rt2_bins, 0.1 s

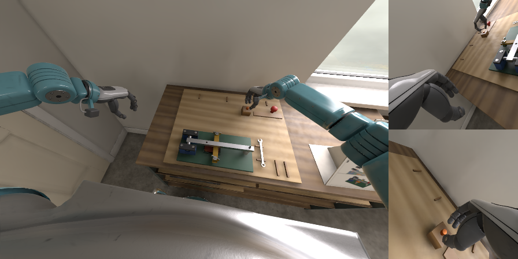R 648 -198 83, 0 0 -100, 96 27 0, 26, tips 15 26 124, 24 67 126, 6 67 125. L 411 320 199, 0 0 -100, -94 34 0, 33, tips 15 -23 124, 23 -70 126, 7 -71 126. Base. Camera 130 12 588, 53 9 -85, 17 -99 0

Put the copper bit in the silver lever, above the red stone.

0 128 128 123 128 128 128 185 128 128 128 128 128 128 128 128 128 128 128 128 128 128 128 167 128 128 128 128 128 128 128 128 128 128 128 128
